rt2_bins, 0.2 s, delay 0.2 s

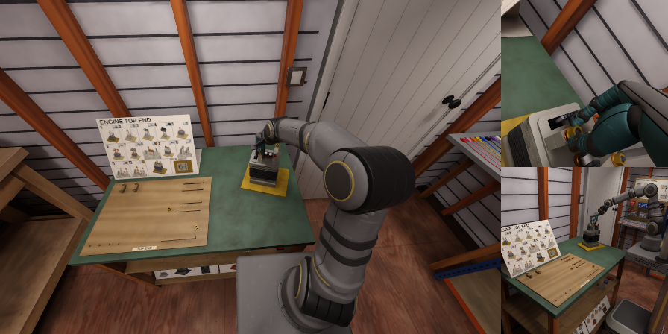R 543 79 230, 0 0 -100, 97 23 0, 1, tips 10 28 105, 18 47 105, 5 37 59. Base. Camera 17 154 746, 65 -4 -76, -6 -100 0

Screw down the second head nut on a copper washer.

0 128 128 128 128 128 128 255 126 121 130 126 134 130 128 128 128 128 128 128
